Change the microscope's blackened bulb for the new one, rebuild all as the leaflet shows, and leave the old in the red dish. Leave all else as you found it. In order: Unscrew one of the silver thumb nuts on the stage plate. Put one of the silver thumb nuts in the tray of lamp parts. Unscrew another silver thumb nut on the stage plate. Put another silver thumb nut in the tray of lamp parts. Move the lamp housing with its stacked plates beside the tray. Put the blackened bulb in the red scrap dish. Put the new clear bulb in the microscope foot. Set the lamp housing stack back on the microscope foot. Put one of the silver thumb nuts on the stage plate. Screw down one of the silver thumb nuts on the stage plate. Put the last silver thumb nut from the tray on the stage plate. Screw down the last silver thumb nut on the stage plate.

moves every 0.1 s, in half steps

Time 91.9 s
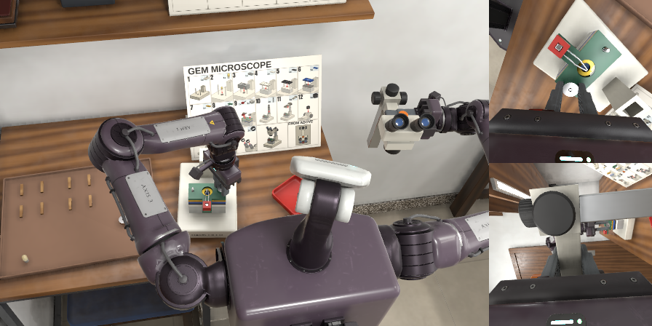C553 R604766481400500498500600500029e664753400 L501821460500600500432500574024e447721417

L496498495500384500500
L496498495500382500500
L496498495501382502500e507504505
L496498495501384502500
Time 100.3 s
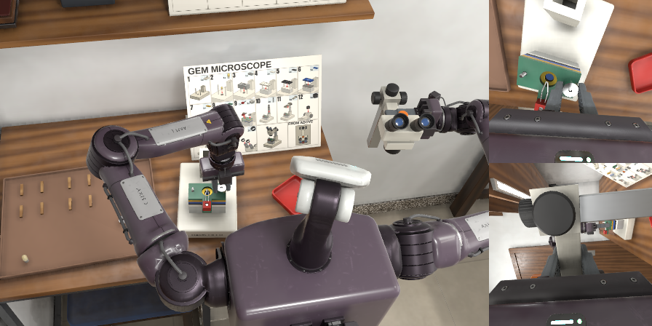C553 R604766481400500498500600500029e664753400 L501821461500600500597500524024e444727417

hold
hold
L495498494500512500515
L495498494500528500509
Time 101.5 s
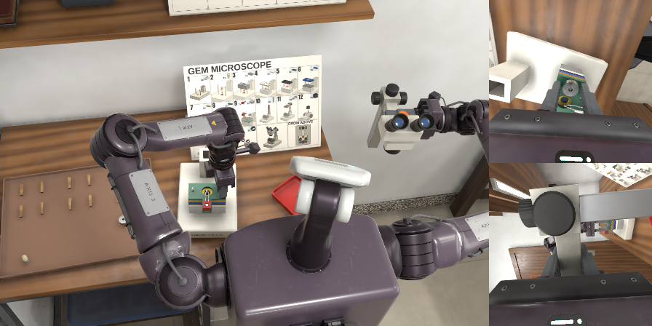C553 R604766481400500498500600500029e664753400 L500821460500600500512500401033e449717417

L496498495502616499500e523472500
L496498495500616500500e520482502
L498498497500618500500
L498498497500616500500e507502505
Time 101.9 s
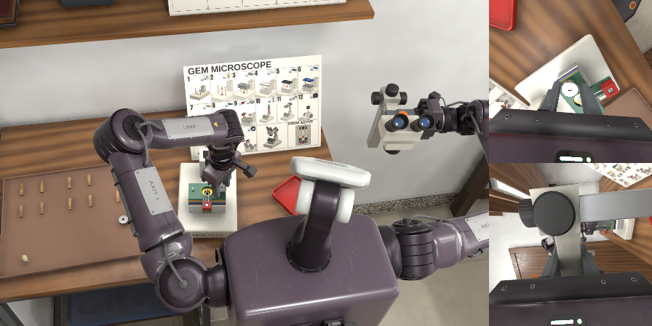C553 R604766481400500498500600500029e664753400 L500821460500600500430500428033e452712416

L498498497500616500500
L496498495502616499500e505504503
L498496494502616499500e502506503
L498498494500618500500e507504505
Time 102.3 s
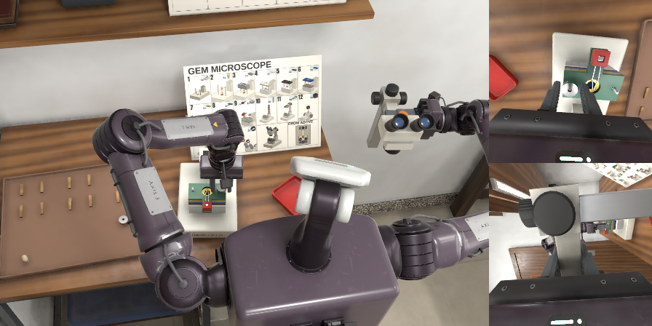C553 R603766481400500498500600500029e664753400 L500821460500600500400500509033e451713416

L498498497500618500500e507504505
L498498497500616500500
L498498497500616500500e504504505
L496498495500616500500
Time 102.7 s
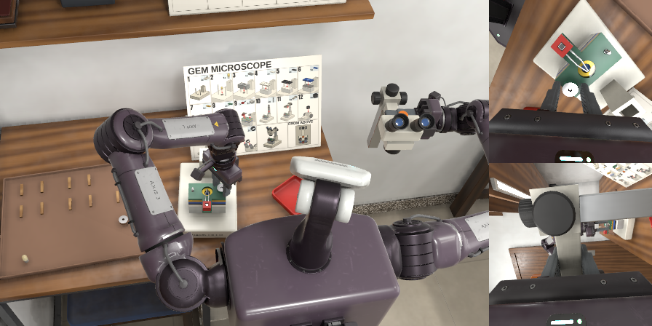C553 R604766481400500498500600500029e664753400 L500820460500600500445500583033e452712416

L496500495499616498500e507504505
L499498496500618500500e499512506
L499498496500616500500
L496498495500618500500e505502503
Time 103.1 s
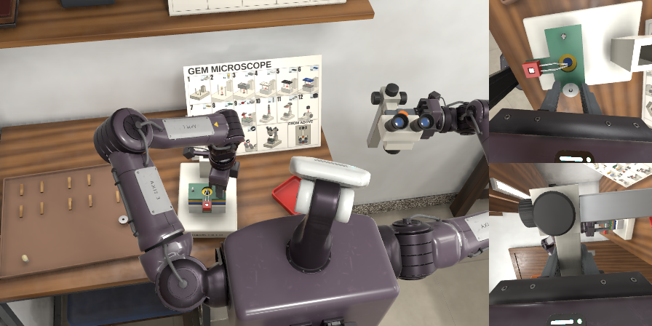C553 R603766481400500498500600500029e664753400 L500821460499600500530500595033e452712416

L496498495500618500500
L498498494499608498500
L498498497500568500500
L498498497
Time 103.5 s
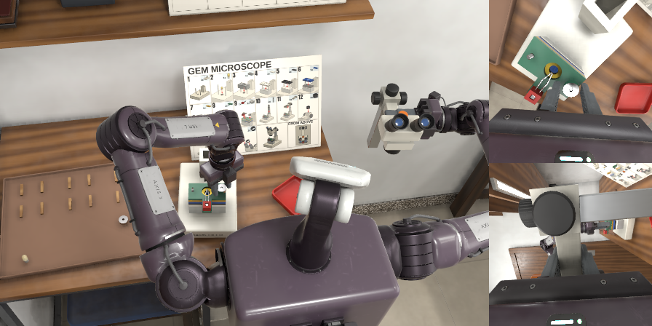C553 R604766481400500498500600500029e664753400 L500821460499600500581501558033e454710416

hold
hold
L496498495502490499467
L496498495502474499500
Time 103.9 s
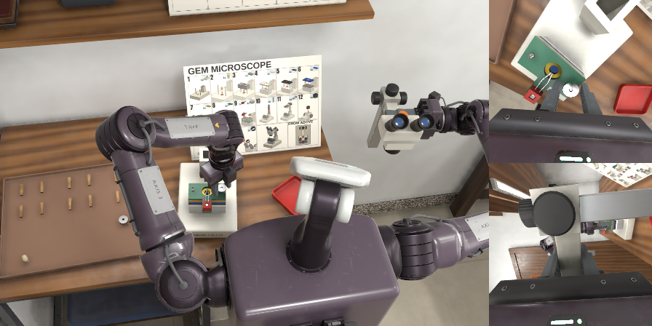C553 R604766481400500498500600500029e664753400 L500821460500600500578500563033e453710416

L498498494500436500500
L499498496500402500500
L496498495500386500500
L496500495502384499500
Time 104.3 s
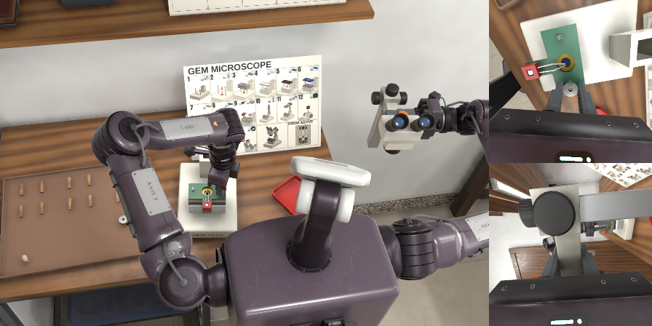C553 R604766481400500498500600500029e664753400 L500820460499600500515500599023e450715416

L496500495502384499500
L496500495500382500500e493528508
L496500495500382500500
L496498495500384500500
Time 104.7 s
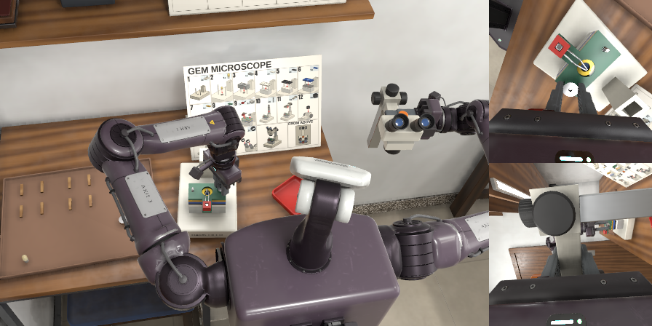C553 R604766481400500498500600500029e664753400 L501820460500600500432500574023e447721417

L496500495500384500500
L496500495500382500500e497522505
L496500495500382500500e505500503
L496500495501384502500
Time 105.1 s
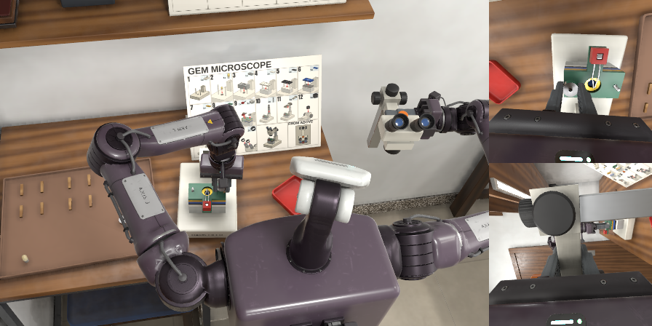C553 R604766481400500498500600500029e664753400 L501820460500600500400500493023e445725417

L496500495501384502500e507504505
L495498497500384500500e507502505
L495500497500382500500e508496504
L495500497500382500500e509500505
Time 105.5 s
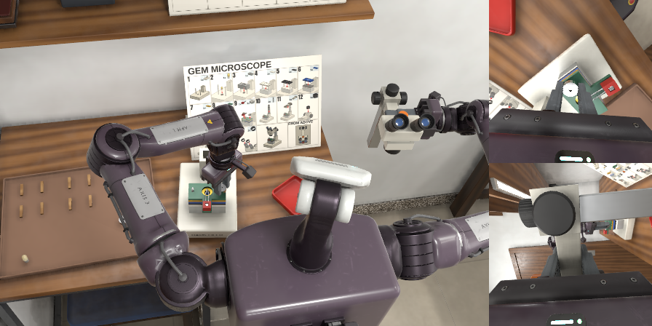C553 R604766481400500498500600500029e664753400 L501820460500600500434500425023e445725417

L495500497500384500500e509500505
L495500497500384500500e507502505
L495500497500382500500e509500505
L493500495500382500500e509502505
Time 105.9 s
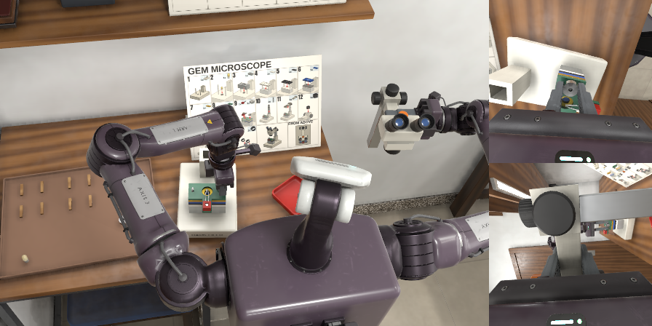C553 R604766481400500498500600500029e664753400 L501820460500600500528500404023e445725417

L495500494498382501500e509502505
L495500494498384501500e511502507
L495500494500384500500e507504505
L495500494500382500500e507502505
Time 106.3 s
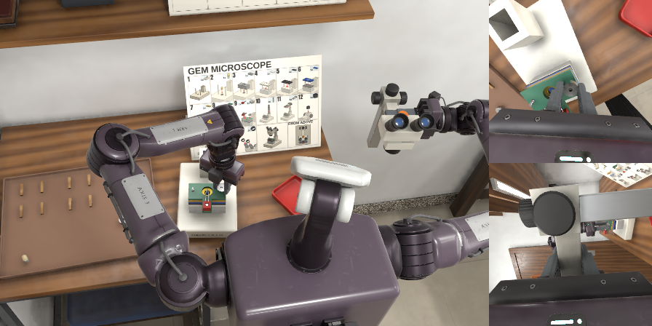C553 R604766481400500498500600500029e664753400 L501820460500600500587500451023e445725417

L495500494500382500500e508508507
L495500494500392500500e502518506
L495500494500432500500
hold
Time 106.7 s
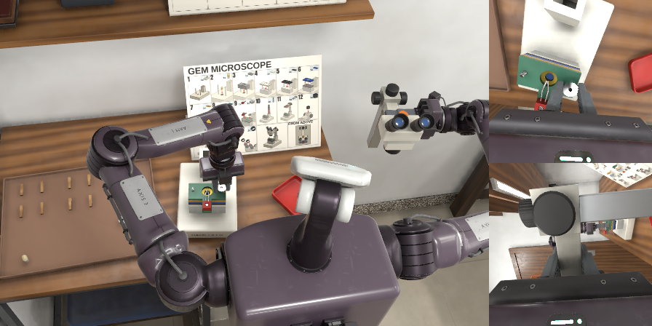C553 R604766481400500498500600500029e664753400 L501820460500600500597500523023e444727417

hold
hold
L496498495500500500500
hold
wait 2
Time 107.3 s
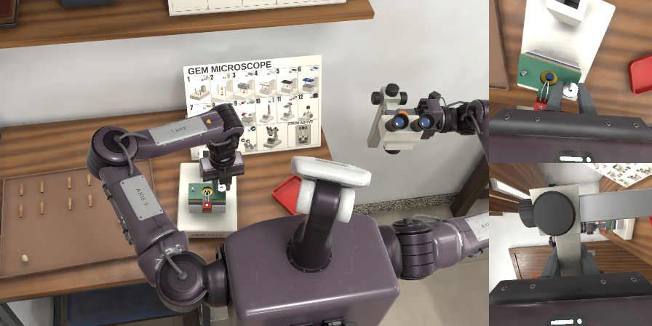C553 R604766481400500498500600500029e664753400 L501820460500600500597500525023e444727417

L496498495500506500515
L495500494500518500510
L495500494500556500500
L495500494500596500500
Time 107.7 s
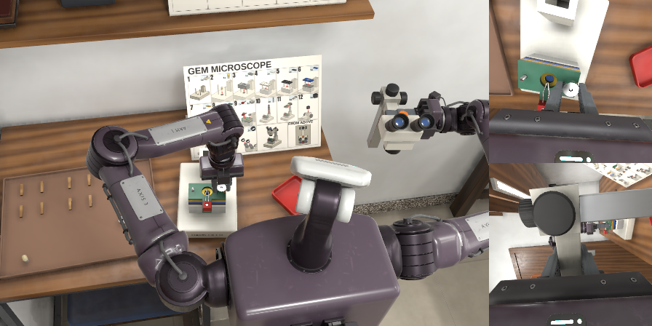C553 R604766481400500498500600500029e664753400 L500820460500600500599500514026e444727417

L499498496500614500500e519476505
L500496497500618500500
L499496496500618500500e522470503
L499498496500616500500
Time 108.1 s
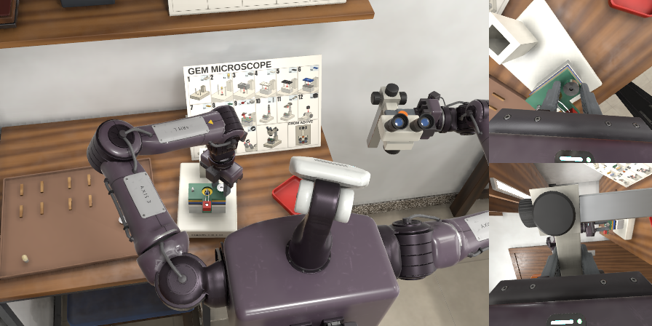C553 R603766481400500498500600500029e664753400 L500821460500600499567500426033e447721417

L498498497502616499500
L496498495502616499500e521472501
L496498495500616500500
L498496497500616500500
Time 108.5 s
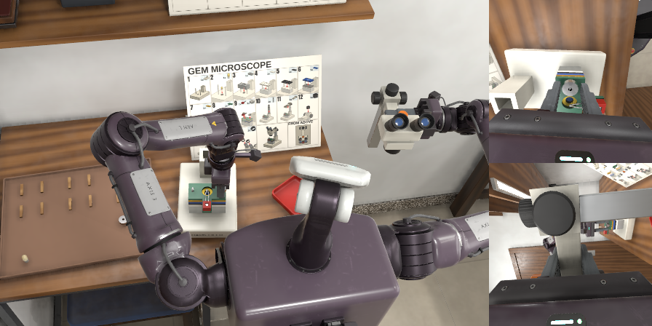C553 R603766481400500498500600500029e664753400 L500820460500600500485500401033e450715416

L499498496500616500500e515488503
L498498494502616499500e510496503
L496498495502616499500e504502502
L495498497500616500500e504506505
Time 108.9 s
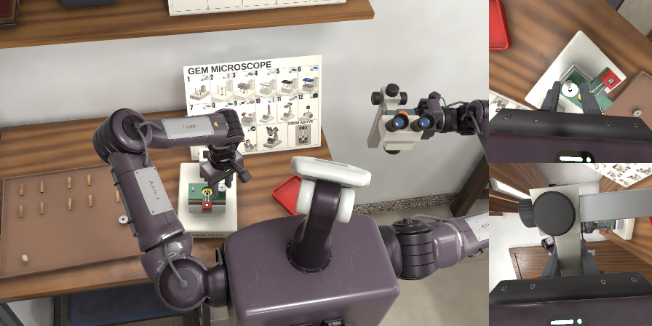C553 R604766481400500498500600500029e664753400 L500820460500600500414500449033e451712416

L496498495500616500500
L499498496502616499500e507504505
L499498496502616499500e504506505
L498498497500616500500e505506506
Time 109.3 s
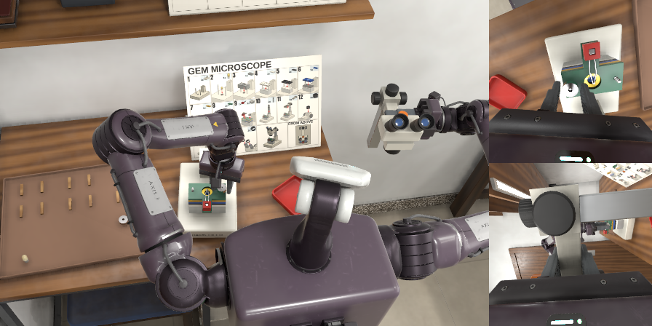C553 R603766481400500498500600500029e664753400 L500820460500600500406500534033e451712416

L498498497500616500500e507504505
L496500495500616500500e508502504
L496498495500616500500e507504505
L496498495500616500500
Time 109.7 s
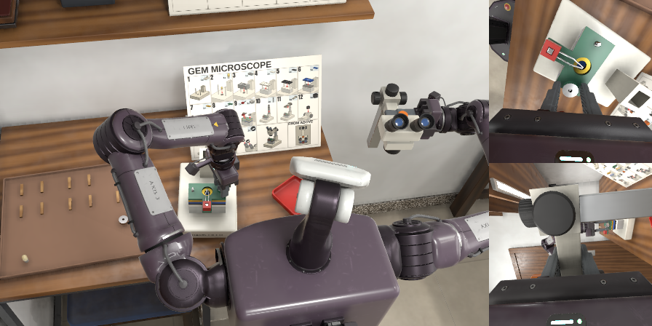C553 R604766481400500498500600500029e664753400 L500820460500600500467500594033e451712416

L498498497500618500500e507502505
L499498496500618500500
L499498496499616498500
L496498495500608500500
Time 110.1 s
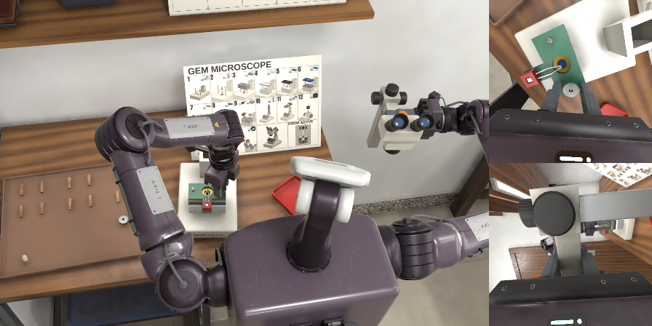C553 R603766481400500498500600500029e664753400 L500820460500600500553500585033e453710416

L496498495500566500500
L498498494500522500500
hold
hold
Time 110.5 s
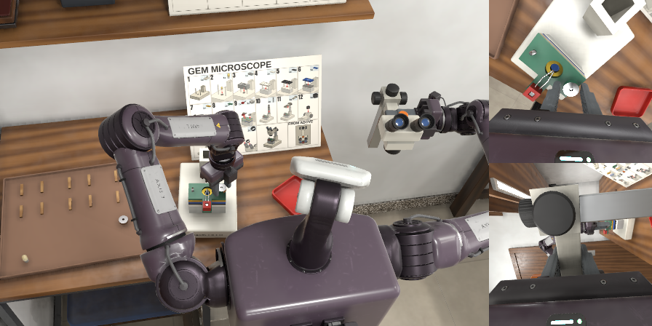C553 R604766481400500498500600500029e664753400 L500820460500600500576501565033e455708415

L498498497500496500467
L498498497500486500500
L498498497502446499500
L496498495502404499500
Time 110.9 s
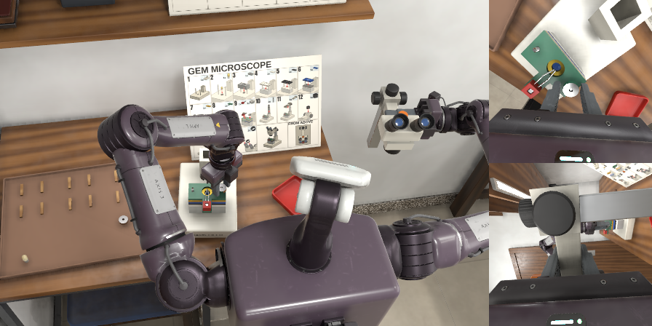C553 R604766481400500498500600500029e664753400 L500820460500600500562500579033e454709416

L496498495500386500500
L496498495500384500500
L496498495500384500500
L496498495500384500500
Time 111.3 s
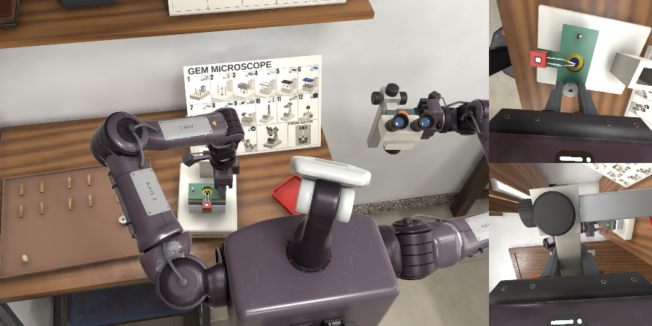C553 R604766481400500498500600500029e664753400 L500820460500600500479500598024e449716416

L496498495500384500500e492526506
L496498495500384500500
L496498495500384500500
L496498495500384500500
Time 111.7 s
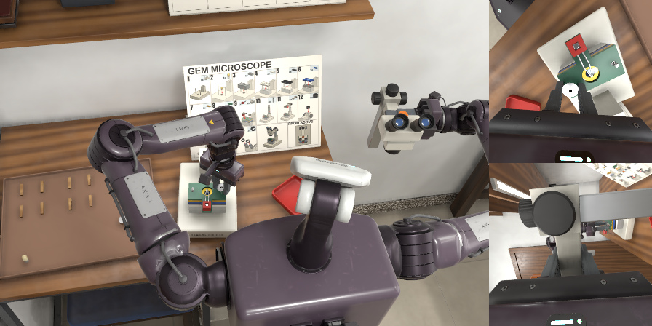C553 R604766481400500498500600500029e664753400 L501820460500600499411500545024e446722417

L496498495501384502500e501522507
L496498495501384502500e505510506
L495498497500384500500e507504505
L495498497500384500500e508496504
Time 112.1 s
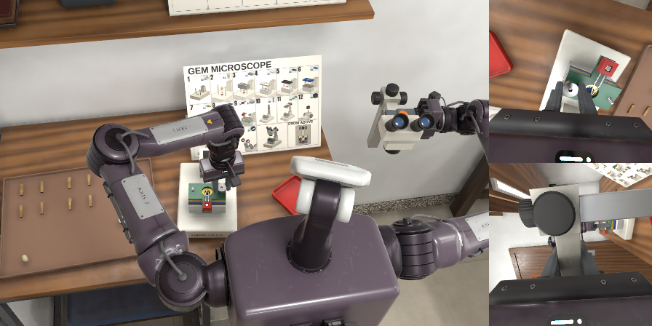C553 R604766481400500498500600500029e664753400 L501820460500600500409500460024e444725417

L495498497501384502500e509498505
L495498497501384502500e507504505
L495498497500382500500e509500505
L495498497500384500500e509500505
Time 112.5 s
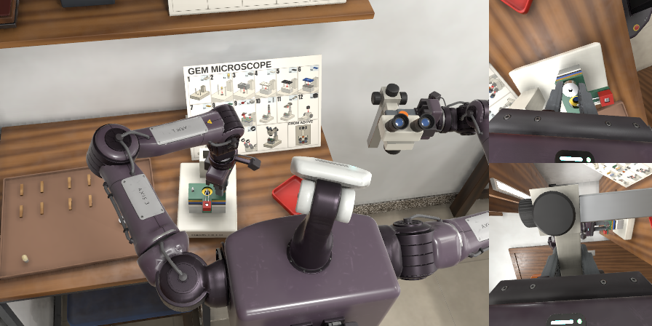C553 R604766481400500498500600500029e664753400 L501820460500600500474500403024e444725417

L493498495500384500500e509500505
L495498494500384500500e507504505
L495496494498384501500e512496506
L496496495498384501500e511500507
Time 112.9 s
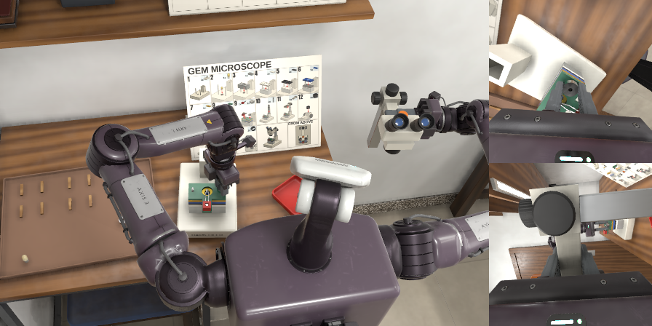C553 R604766481400500498500600500029e664753400 L500820460500600500558500419023e444725417

L496494495500384500500e508496504
L496494495500384500500
L496494495500384500500e505514506
L496496495500392500500
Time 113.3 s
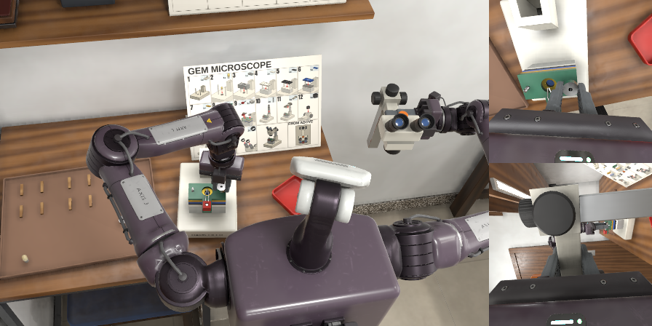C553 R604766481400500498500600500029e664753400 L500819460500600500599500483023e444726417

L498496497500432500500
hold
hold
hold
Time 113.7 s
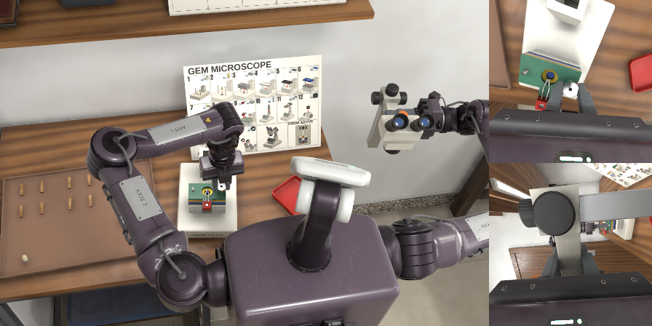C553 R603766481400500498500600500029e664753400 L500819460500600499597500524023e444728417

L495476497e510476500
L486458496503504500500e505456491
L459464489501516502500e487464480
L430482486500528500500e465482469
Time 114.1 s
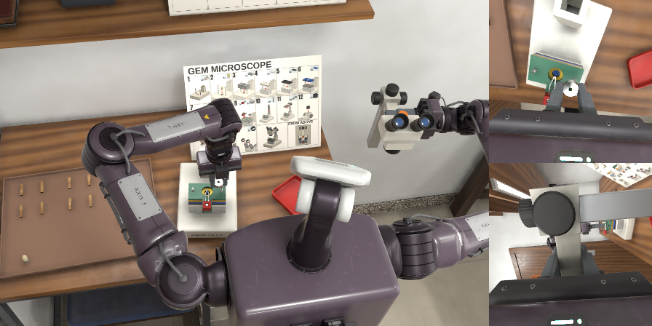C553 R604766481400500498500600500029e664753400 L497813460499600500598501518023e442721414

L415494486499534498500e456492463
L410498486500534500500e458496462
L410500486500536500500e463496463
L413504487500536500500
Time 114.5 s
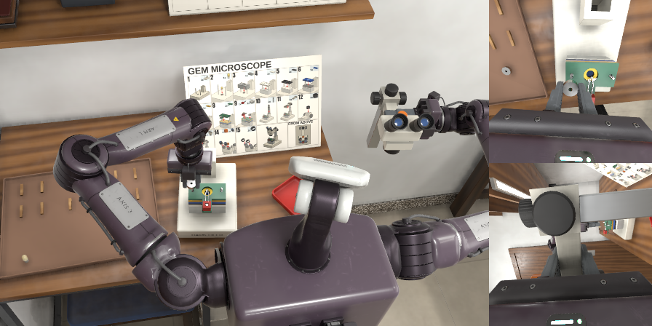C553 R603766481400501498501600500029e664753400 L480813458500600500600500496023e431720404

L419510488500536500500
L423518487501536502500
L427530489501536502500
L433542489500536500500
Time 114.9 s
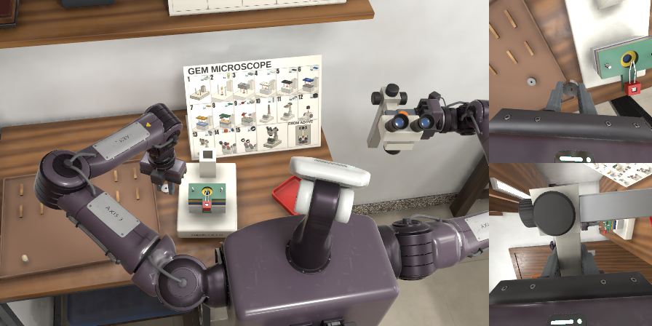C553 R604766481400500498500600500029e664753400 L461817456500600500594500465023e424722396

L440556489500536500500
L447564491501536502500e488536497
L451570490503536500500e488546497
L454572490502536499500e490552500
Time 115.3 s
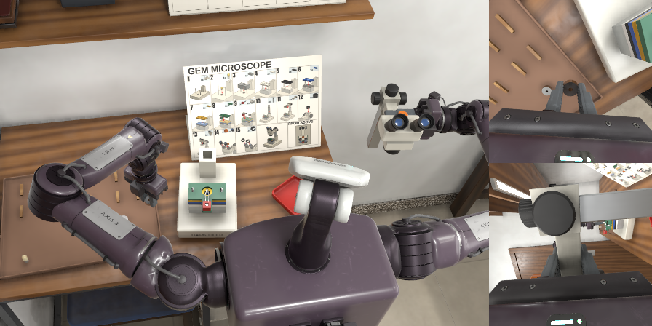C553 R603766481400500498500600500029e664753400 L450830455500600500582500443023e420729394

L465572492500534500500e495554507
L477568493500530500500
L489558496503522500500
L496544498503512500500
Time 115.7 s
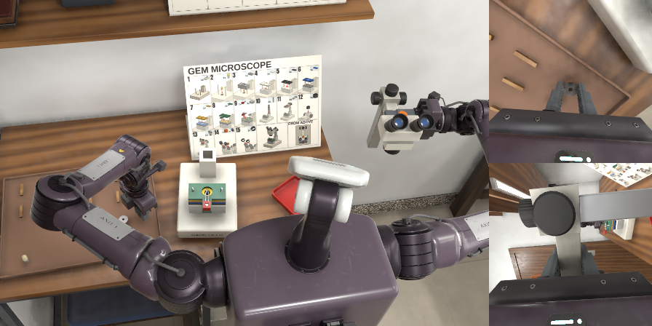C553 R603766481400500498500600500029e664752400 L444847454500600500565500424023e419738395

L499524496
hold
hold
L498498497500500500515
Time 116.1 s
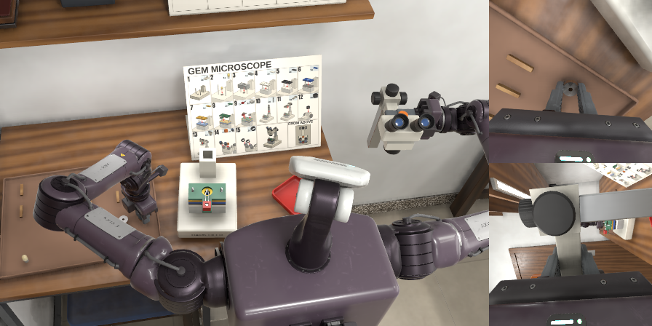C553 R603766481400500498500600500029e664752400 L444850454500600500564500423023e420740395

L498500497500500500511
hold
L499498496
hold
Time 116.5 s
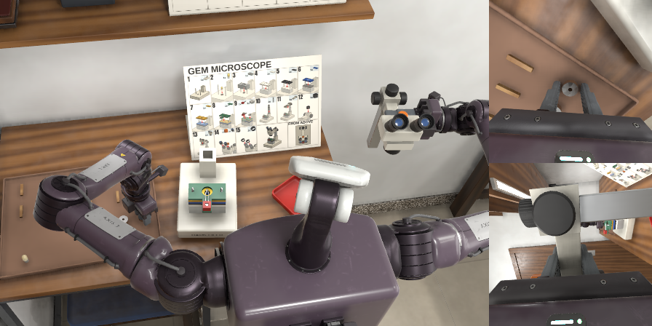C553 R603766481400500498500600500029e664752400 L444850454500600500564500423034e420740396

hold
L498494497
L498474497
L498454497
L499450496
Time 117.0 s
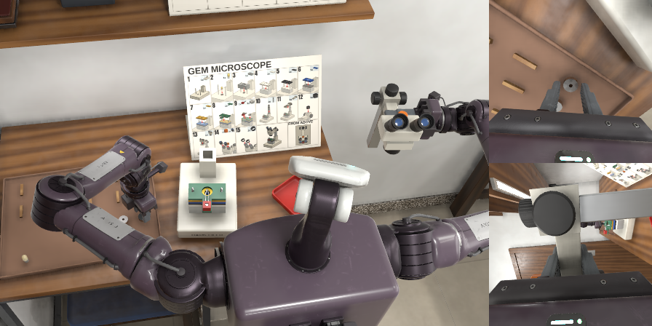C553 R603766481400500498500600500029e664752400 L444845454500600500564500423034e419738394

L498460494
L498478497
L498492497
hold
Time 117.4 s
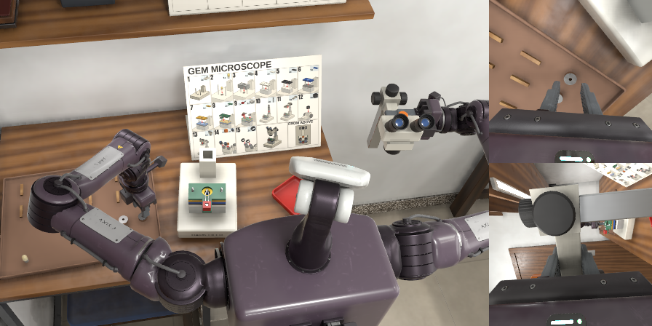C553 R603766481400500498500600500029e664752400 L444840454500600500564500423034e418736392

hold
hold
L499478496500522500540
L505456496500544500540
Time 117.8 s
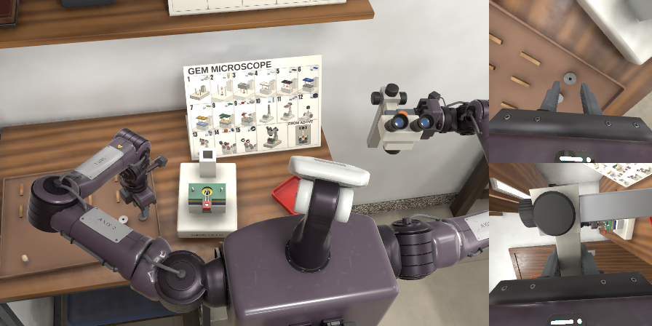C553 R603766481400500498500600500029e664752400 L444838454500600500558500419034e418735392

L512440499502560499540e508466504
L519432498500570500540e510458503
L524432499500572500540e513460507
L530440499500572500540
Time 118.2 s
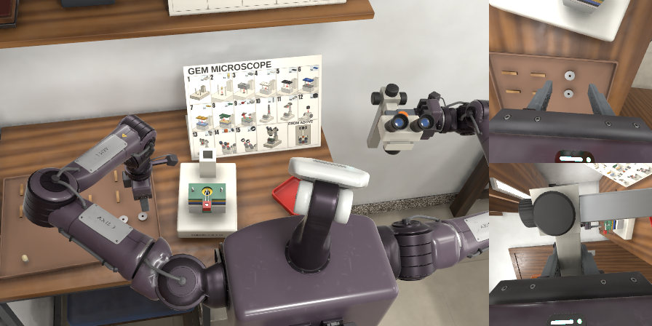C553 R603766481400500498500600500029e664753400 L448824454500600500512500401067e419727391

L538452503500574500540
L548464503499574498529
L554474504500574500500
L559482504500574500500
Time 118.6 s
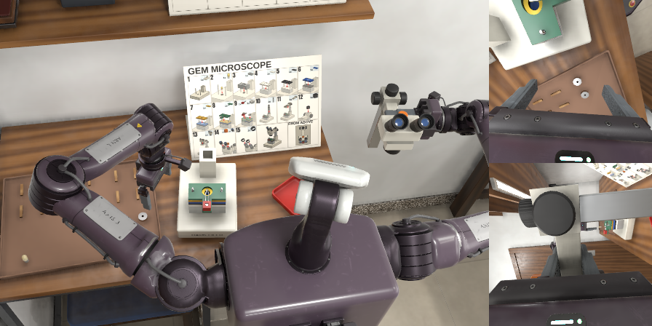C553 R603766481400500498500600500029e664753400 L457816456500600500463500407110e423722395

L565488505500572500500e541476542
L571494506500572500500e546476545
L572498504500572500500e546484545
L571498506500572497500e546488543
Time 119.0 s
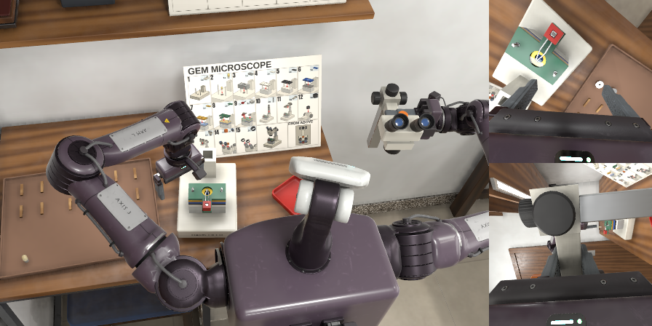C553 R604766481400500498500600500029e664753400 L475814458499600500415499447110e432717403

L565498505500568497500
L558498503500562500500
L547500501500548500500
L531498501502532499500
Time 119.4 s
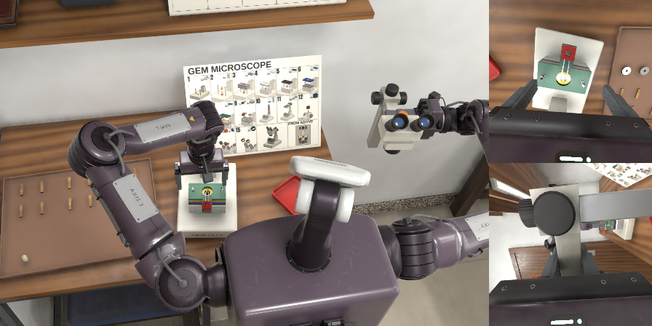C553 R604766481400500498500600500029e664753400 L488814460499600499400499491110e440714410

L514498499502516499500
hold
hold
hold
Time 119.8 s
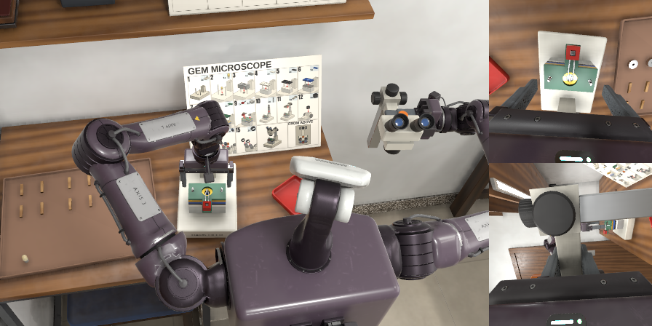C553 R603766481400500498500600500029e664753400 L490814460500600500400500498110e442714411

hold
hold
L499520496
L496544495
